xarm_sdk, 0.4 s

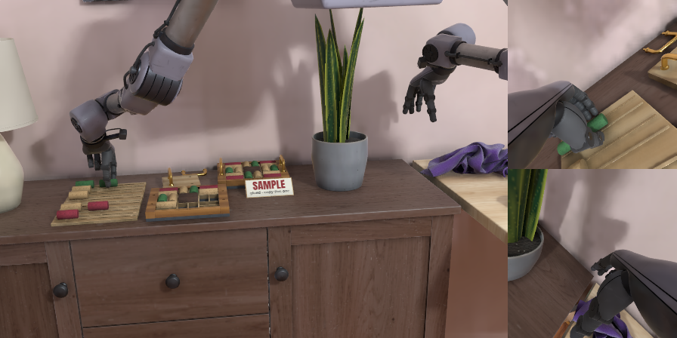R 301 -329 185, 0 1 -100, 100 0 0, 96, tips 15 -12 123, 26 105 124, 5 106 125, -16 106 122, -40 102 103. L 536 487 29, 0 0 -100, -98 19 0, 31, tips 15 -24 124, 23 -70 125, 5 -69 125, -11 -40 66, -27 -38 59. Base. Camera -1003 505 499, 92 -26 -29, -28 -96 -3
right.set_servo_cartesian([301.3, -328.6, 185.3, 179.8, -0.8, 90.1])
right.set_gripper_position(850)
right.move_thumb(15.0, -12.0, 123.1)
right.move_index(25.9, 105.4, 124.4)
right.move_middle(5.0, 106.3, 125.3)
right.move_ring(-16.1, 106.2, 121.7)
right.move_little(-39.7, 102.0, 103.2)
left.set_servo_cartesian([535.5, 487.0, 28.7, -179.9, -0.2, -100.9])
left.set_gripper_position(272)
left.move_thumb(15.4, -23.7, 124.2)
left.move_index(22.5, -69.5, 125.0)
left.move_middle(5.0, -69.4, 125.0)
left.move_ring(-11.3, -40.4, 66.0)
left.move_little(-27.1, -37.8, 59.3)
base.move(0.0, 0.0, 0.0)

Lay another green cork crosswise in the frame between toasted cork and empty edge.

right.set_servo_cartesian([301.0, -328.5, 185.4, 179.9, -0.9, 90.2])
left.set_servo_cartesian([535.8, 488.0, 26.3, -179.9, -0.1, -100.8])
left.set_gripper_position(172)
left.move_thumb(15.5, -29.8, 124.3)
left.move_index(22.3, -63.5, 125.0)
left.move_middle(5.0, -63.2, 125.0)
left.move_ring(-11.4, -40.4, 66.1)
left.move_little(-27.4, -37.8, 59.4)
base.move(-0.1, 0.2, 0.0)
